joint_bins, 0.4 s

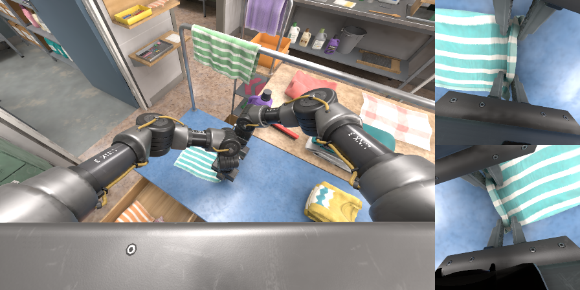R joints 72 5 -123 62 -46 18 6, 487 -65 875, -24 23 -94, 56 83 6, 18. L joints 62 -8 -108 72 -71 -27 139, 409 -27 874, 7 5 -100, -53 -84 -8, 18. Torso joints 942. Base. Head 0 58. Camera 118 1 1623, 53 0 -85, 0 -100 0

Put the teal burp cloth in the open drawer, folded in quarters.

128 128 128 127 128 128 128 20 128 130 128 130 130 127 127 20 128 128 128 128 128 128
